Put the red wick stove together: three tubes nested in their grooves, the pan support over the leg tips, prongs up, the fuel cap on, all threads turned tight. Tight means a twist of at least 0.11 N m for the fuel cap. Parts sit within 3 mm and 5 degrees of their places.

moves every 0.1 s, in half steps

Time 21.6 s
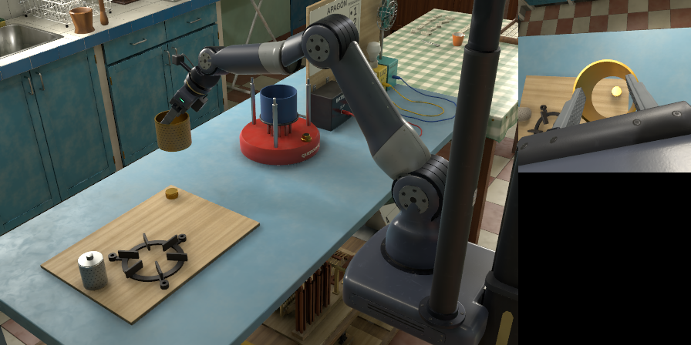C531 R438672617440577523535500594062e537603555

R582448586500516500500
R582450586500516500500
R583454588500516500500
R586464588500516500500
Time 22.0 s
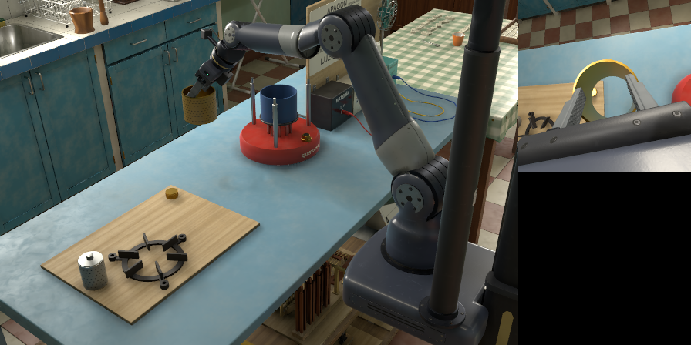C531 R455662636443577529546500589062e546600559

R587472590500516500500
R587482590500516500500
R588492592502516499500
R588500592502516499500
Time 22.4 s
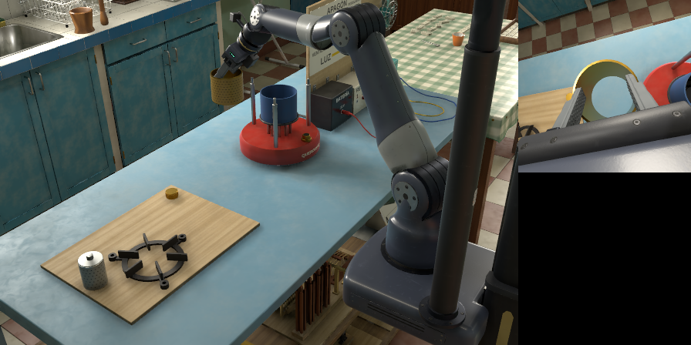C531 R474658656447577536556500583062e552601566

R590506591500518500500
R589510589501518502500
R585510587501516502500
R582512586500514500500
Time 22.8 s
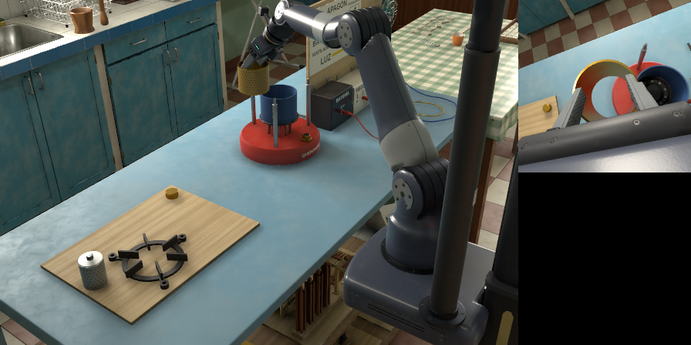C531 R493661676451576542566501575062e557606576

R572510575502514499500
R564508564502512499500
R550504549500510500500
R537504537
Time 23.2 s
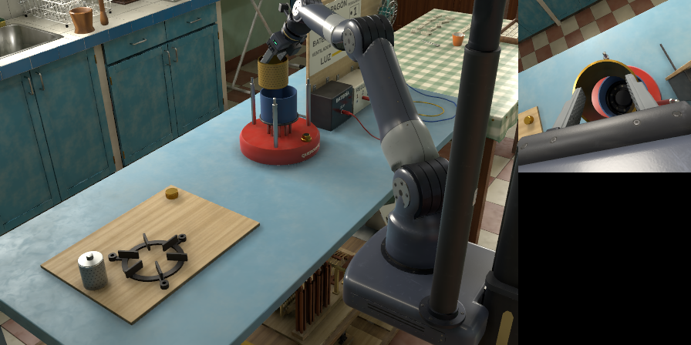C531 R507663691456577546572500569062e561613584

R522502520502504499500
R511498508
hold
hold
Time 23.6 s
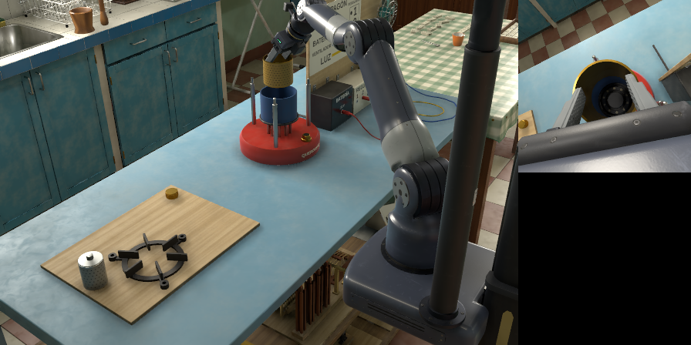C531 R509663694457577547574500568062e561615586

hold
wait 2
R499498494
hold
hold
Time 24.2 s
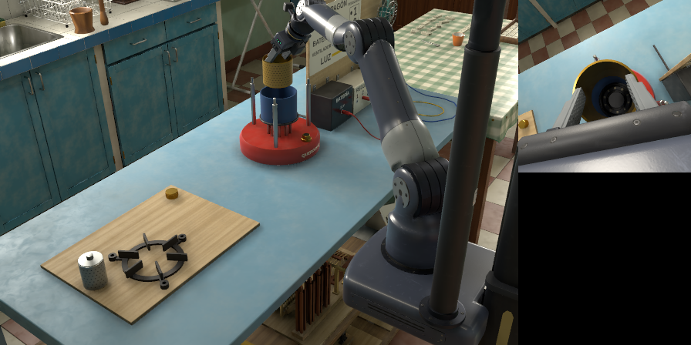C531 R509663694457577548574500568062e561614586

hold
R503518496
R503540496
R503560496
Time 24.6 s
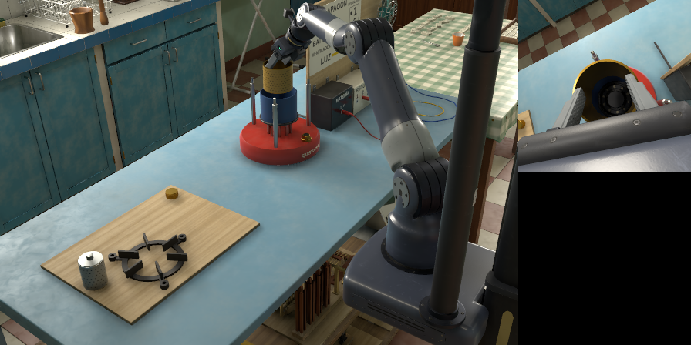C531 R509670693457577547574500568062e561615586

R503568496
R503572496
R501566497
R502552499
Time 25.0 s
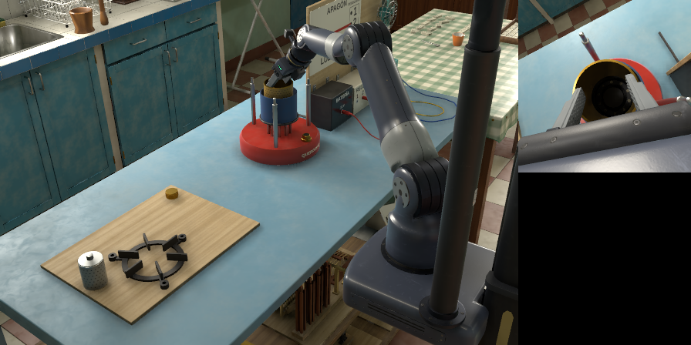C531 R509685693457577547574500568062e561617588

R501536497
R503524496
R503518496
R501516497
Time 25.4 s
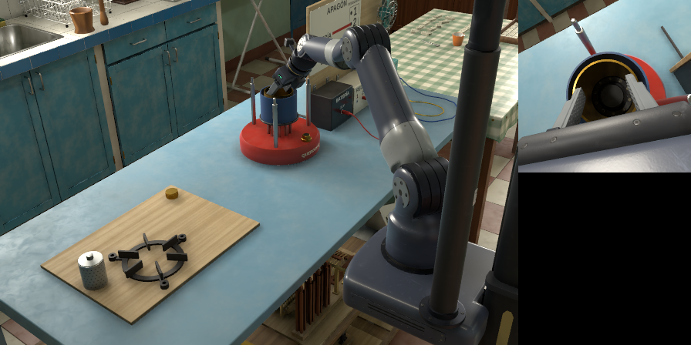C531 R509691693457577547574500568062e560619589

R502512499
R501506497
hold
hold
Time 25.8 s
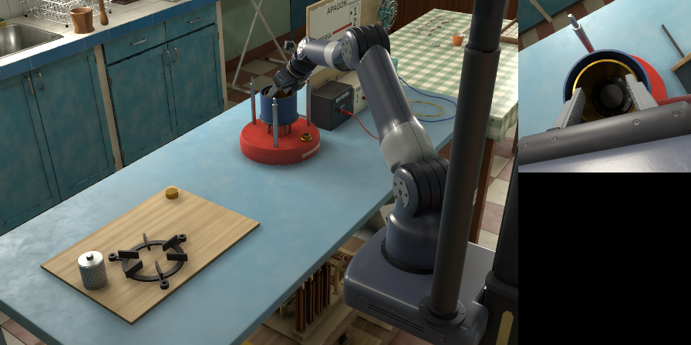C531 R509692694457577548574500568062e560620590

R501498497500500500490
R501498497500500500490
R501496497500500500490
R501496497500500500482
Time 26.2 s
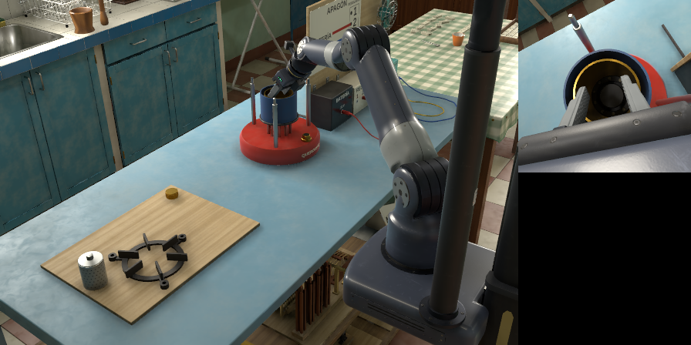C531 R509692693457577548574499568046e560620590

hold
R502498499
hold
hold
R501494497
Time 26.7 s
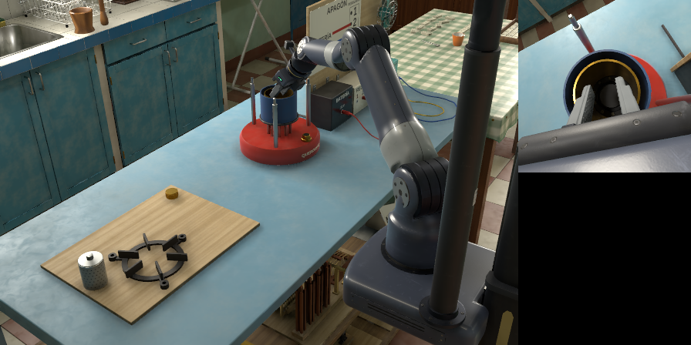C531 R509692693457577547574500568034e560620590

R501476497
R499456494
R484446474500496500500
R465448446498490501500
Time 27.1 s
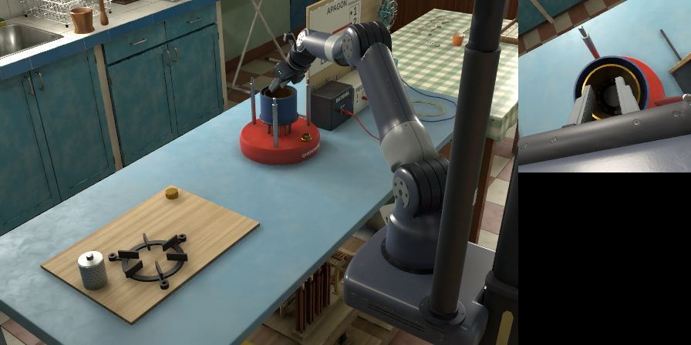C531 R508685691456577547573500569034e560616587

R446466417500484500500
R437488400499480498500
R430500390497476499500
R431502392497476499500
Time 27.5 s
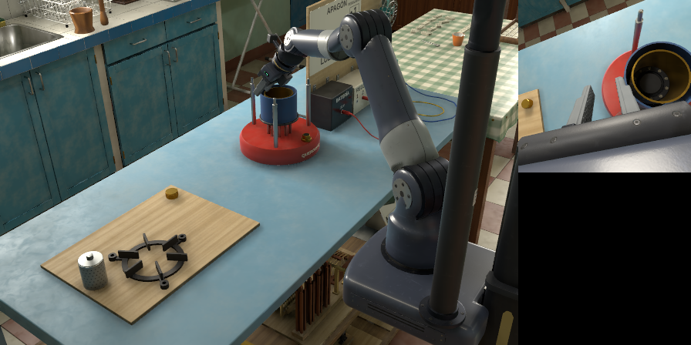C531 R495681672451577540563500578034e557607576

R432502389499476498500
R433502391499478498500
R430502390497478499500
R431504392496478497500
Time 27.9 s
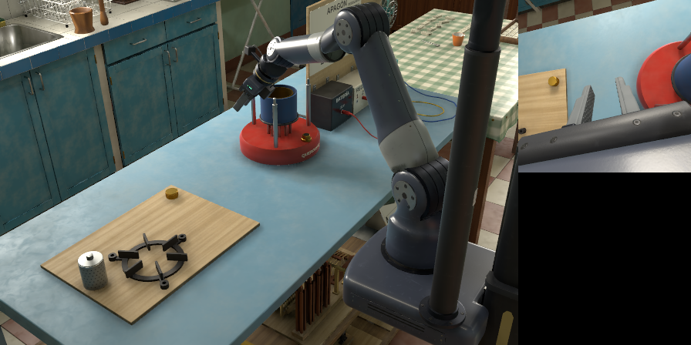C531 R480682648446578530549500587034e553600566

R433506391498476496500
R433510391499476498500
R433512391499476498500
R433514393499478498500
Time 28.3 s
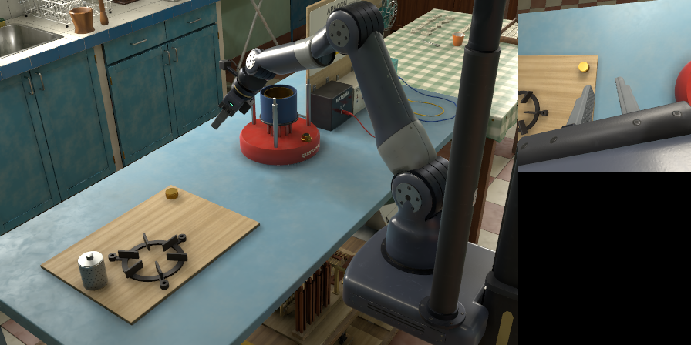C531 R465684625443580520533499594034e548598558

R433516393499478498500
R434520394499476498500
R434522394499476498500
R434522394497478499500
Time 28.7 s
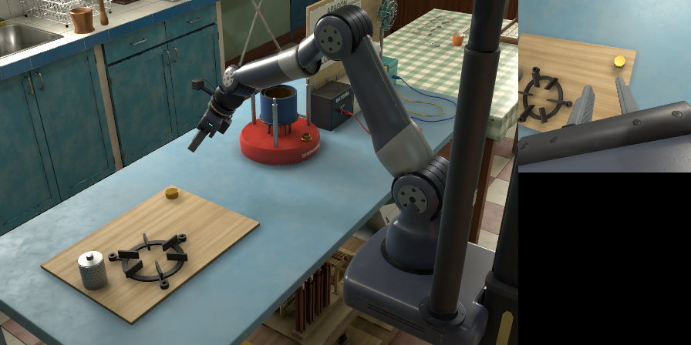C531 R450688601442581510516499599034e542598551

R434524394497478499500
R435524396499476498500
R437522395499476498500
R436524393499478498500
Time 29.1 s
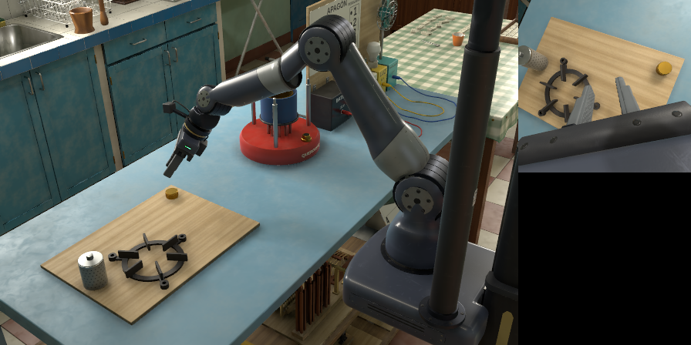C531 R435694578443582499499500600034e533602545

R435524396500478500500
R435524396500476500500
R437522395499476498500
R437522395501478497500
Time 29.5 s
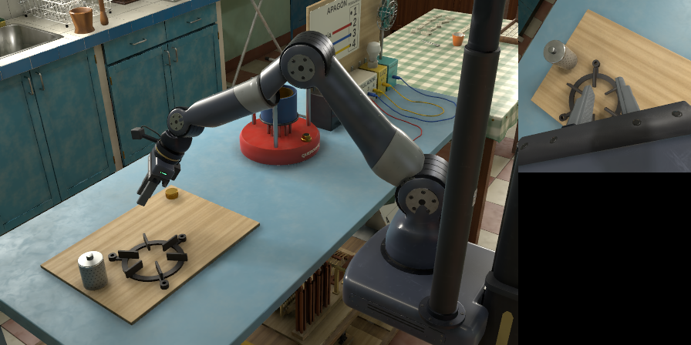C531 R421700555445583490482500598034e522608539

R439522399501478497500
R444522405499480498500
R452518419500482500500
R461514432500486500500
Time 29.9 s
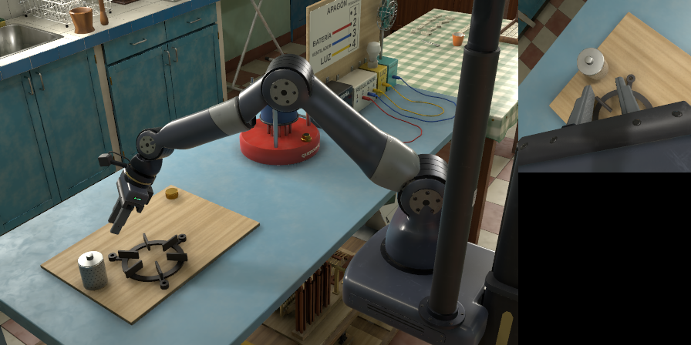C531 R408705535448584483467500595034e512617532

R472508449500490500500
R480506465498492501500
R491502482
hold
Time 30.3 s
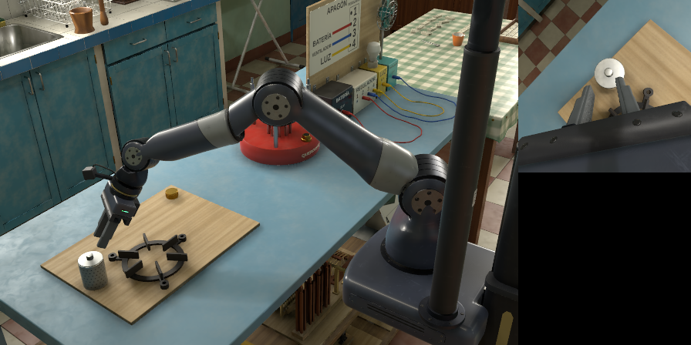C531 R403707527450584479462500592034e508622529

R503496501501500502500
hold
hold
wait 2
R504498503
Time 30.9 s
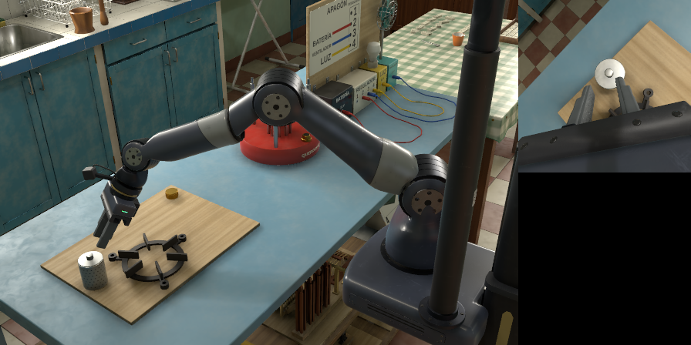C531 R403707527449584479462500592034e509622529

R505498504
hold
hold
hold
R489508501
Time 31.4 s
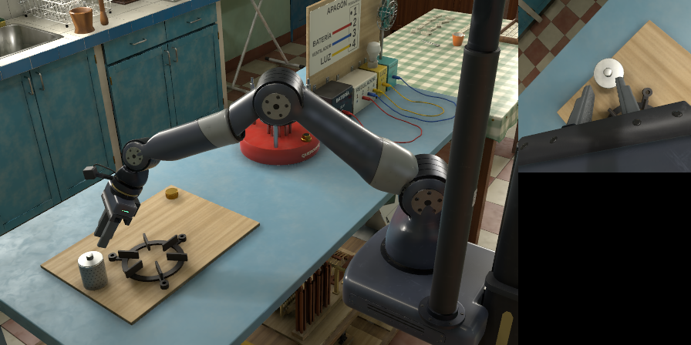C531 R403707527449584479462500592034e509622529

R476520501
R470532498
R473532496
R479530495
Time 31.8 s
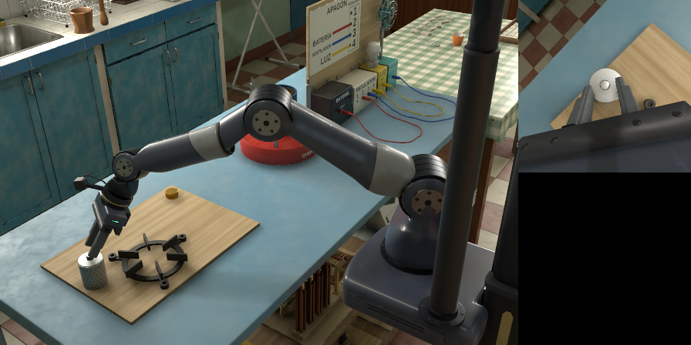C531 R396714527450584479462500592034e504631529

R487522496
R495510496
hold
R503496501
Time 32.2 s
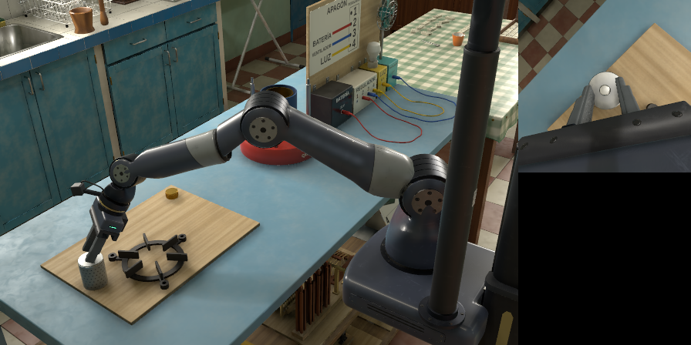C531 R395716526449584479462500592034e502634529

R503498501
R503498501500500500466
hold
hold
hold
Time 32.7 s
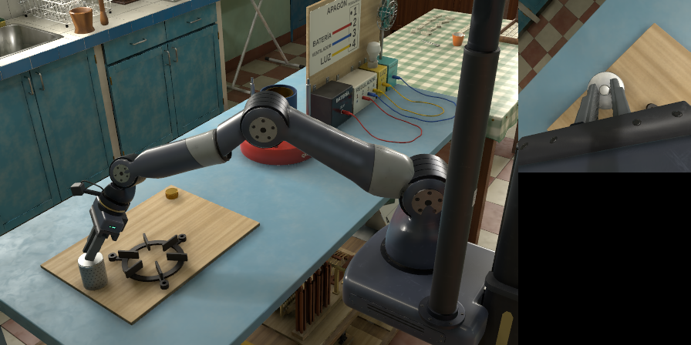C531 R395716526450584479462500592015e502634529

hold
hold
R503494501
R503474501
R504450503
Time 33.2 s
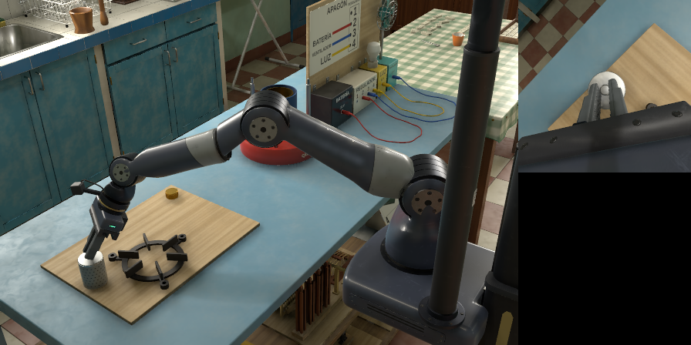C531 R395714526450584479462500592015e502634529

R508422512
R516406523
R533406546500508500500
R547420566500514500500
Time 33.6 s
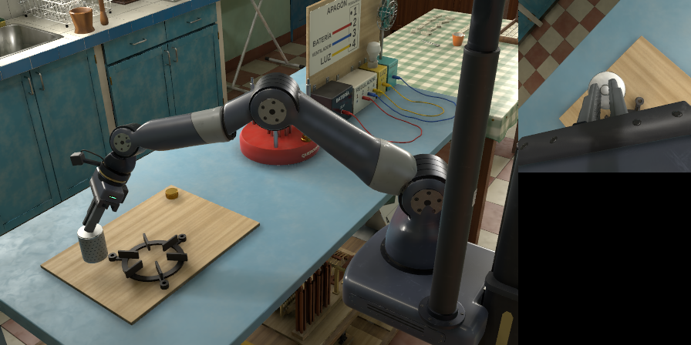C531 R398697531449584481464500593015e508623530

R559434584500518500500
R567452596499522498500
R571458603500522500500
R570458601500522500500
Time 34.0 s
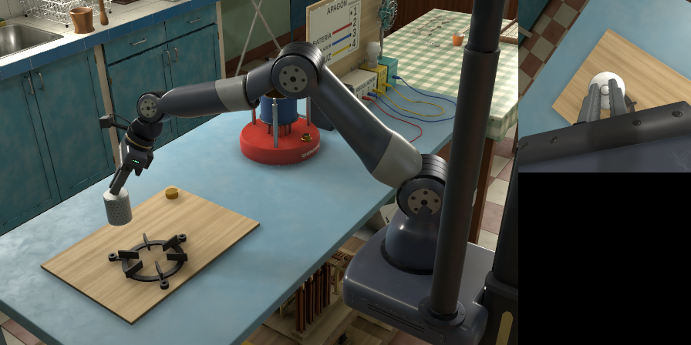C531 R412685551447584488478500598015e520610537

R571458603500522500500
R574458604500522500500
R573460602500522500500
R573460602502522499500
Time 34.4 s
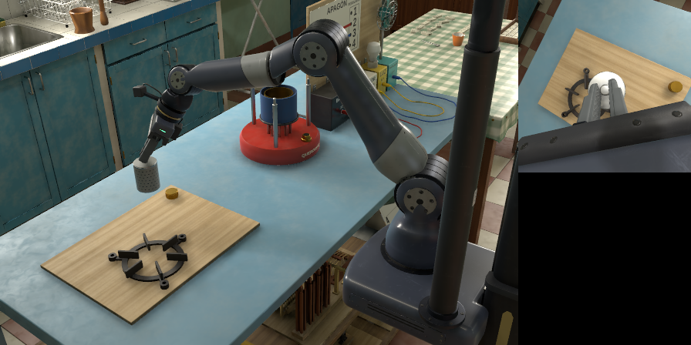C531 R427677574445584497495500600015e532601542

R572460600501522497500
R570458601500522500500
R571458603500522500500
R574460604500522500500
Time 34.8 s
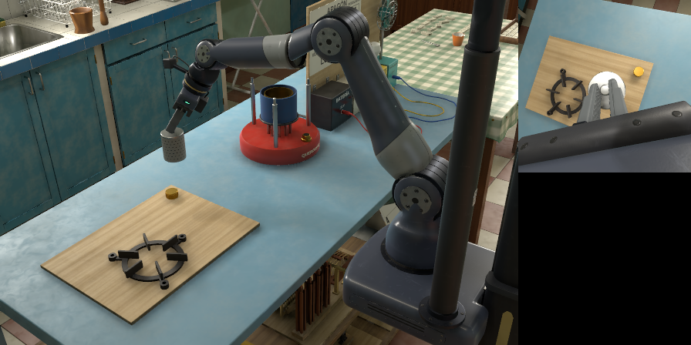C531 R442668596446584506511500599015e541597547

R574458604500524500500
R572460600500522500500
R571460603502522499500
R574466604502522499500
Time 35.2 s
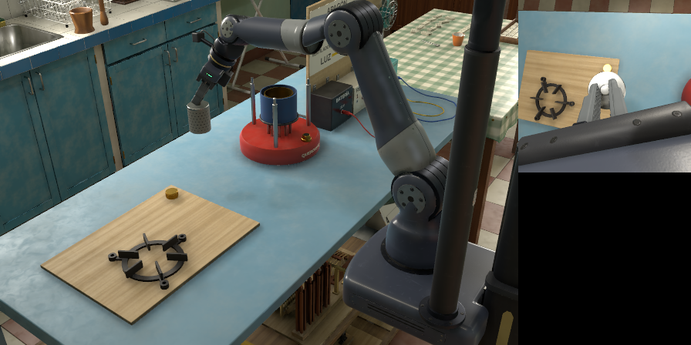C531 R457660618448584515528500596015e548596553

R574472604500522500500
R575478606500522500500
R575488606502524499500
R577496606502524499500
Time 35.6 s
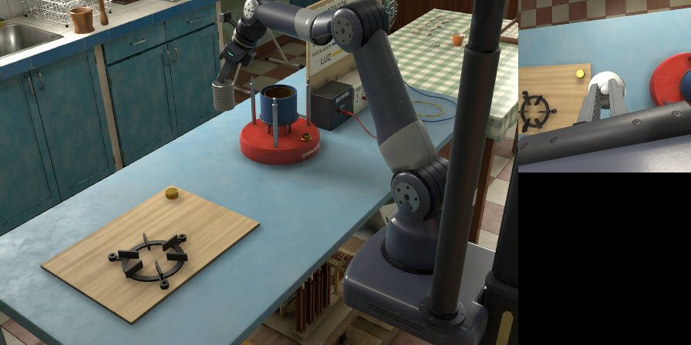C531 R473656641451584523543500590015e552598561

R576500605501522502500
R576506605501522502500
R576510605500522500500
R574512604502522499500
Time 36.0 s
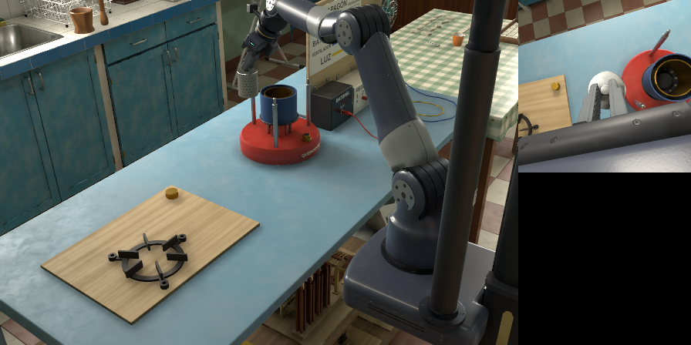C531 R489657665456584531558501582015e555604572

R572512600502522499500
R569512595500520500500
R561508583501518502500
R551506568503516501500
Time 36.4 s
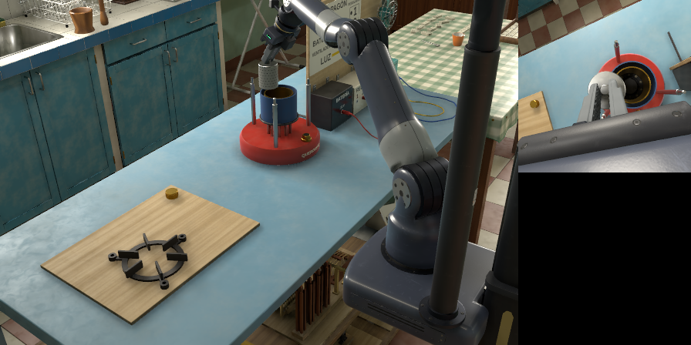C531 R504660686461584537569501572015e558615585

R538504548502512499500
R526504534500508500500
R515500517
hold
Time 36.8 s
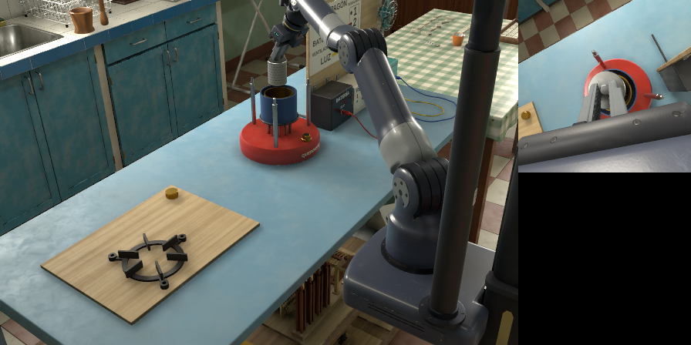C531 R510661694463584540574501568015e559623591

R501496497502500499500
hold
hold
hold
hold
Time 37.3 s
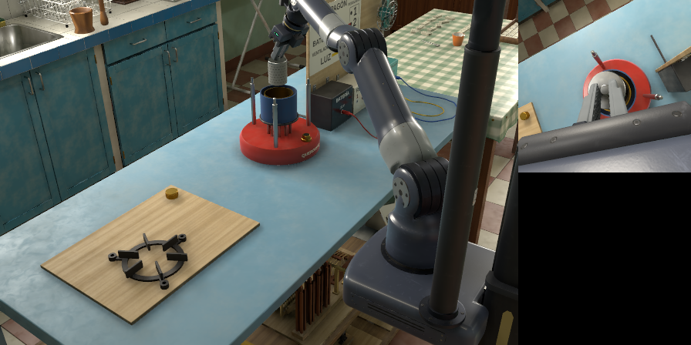C531 R510661694463584540574500568015e559622591

R502496495
R501496493
R500496496
hold
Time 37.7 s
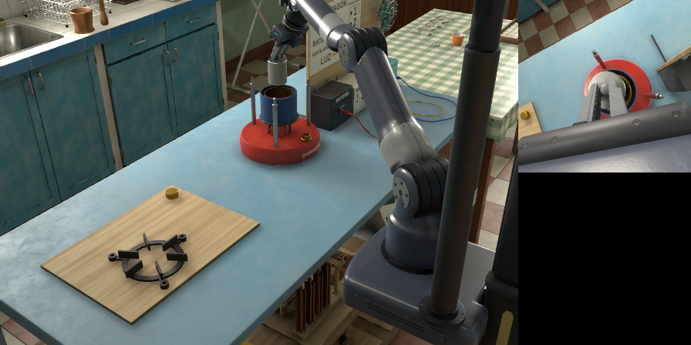C531 R509661693463584540574500568015e559622590

hold
hold
R503518496
R504540494
R504558495
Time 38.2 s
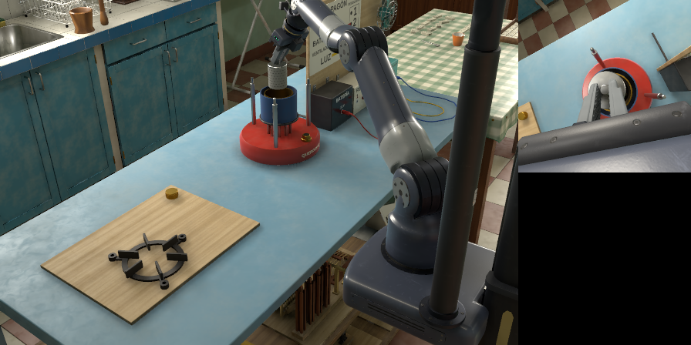C531 R509665693463584540574500568015e559621590

R503568496
R501572497
R501568497
R503550496
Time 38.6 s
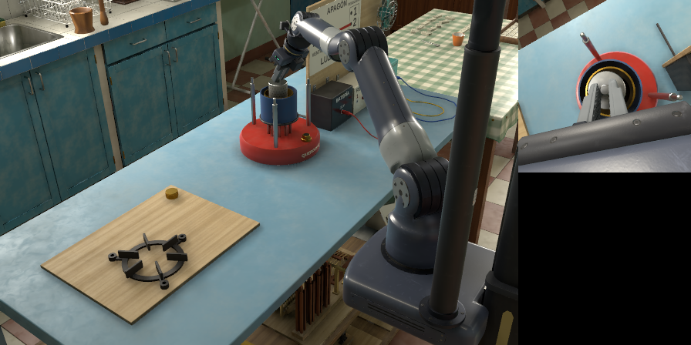C531 R510680693463584540574500568015e559621590

R503536496
R501522497
R501518497
R501516497
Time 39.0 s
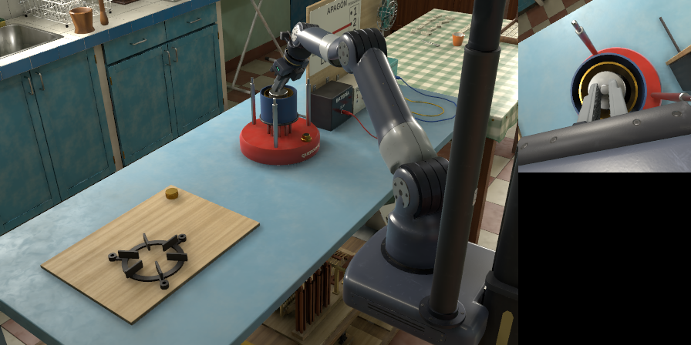C531 R510687693463584540574500568015e559622591

R501512497
R501508497
hold
hold
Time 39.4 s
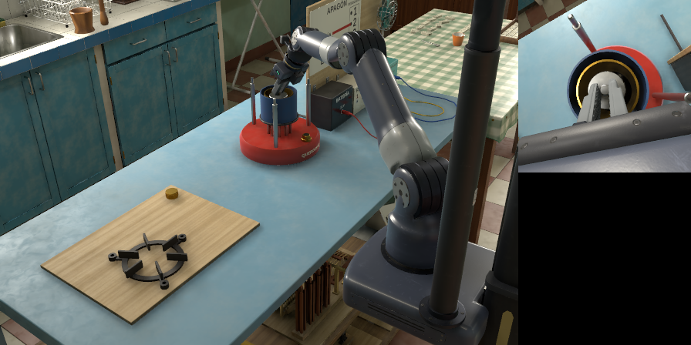C531 R509690693463584540574500568015e558623591

hold
R504496498500500500525
hold
hold
R501498497
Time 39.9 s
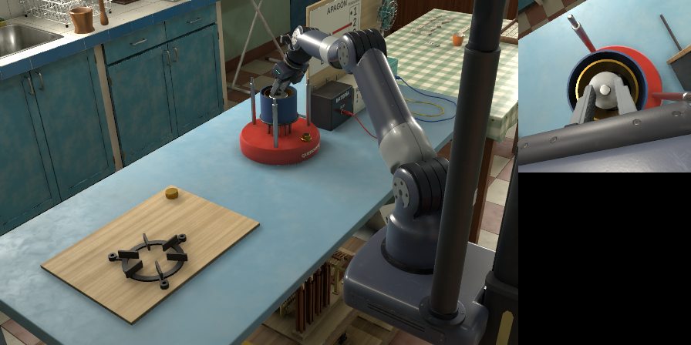C531 R510689693464584540574500568034e558623591

hold
hold
R501486497
R501464497
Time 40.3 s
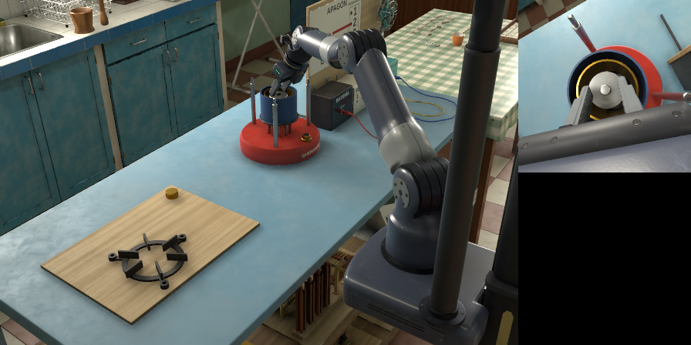C531 R510689693464584540574500568040e558623591

R506446486
R516442465
R522450455
R519464459
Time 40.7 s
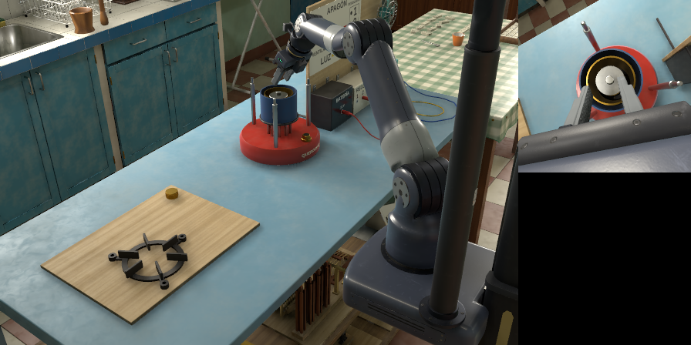C531 R512678687463584540574500568040e561614585

R513480473
R507492487
R503498496
hold
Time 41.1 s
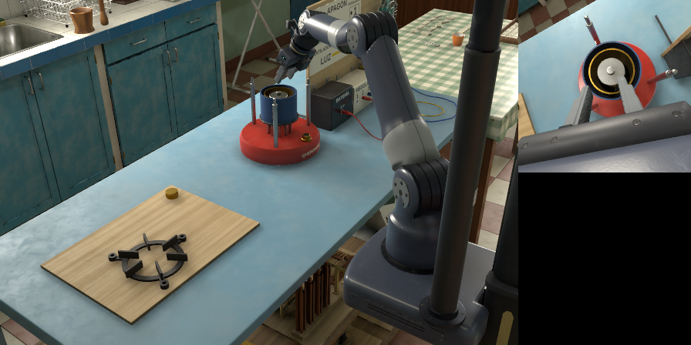C531 R514675684463584540574500568040e562610582

hold
B500496500
B500485500
B499469500
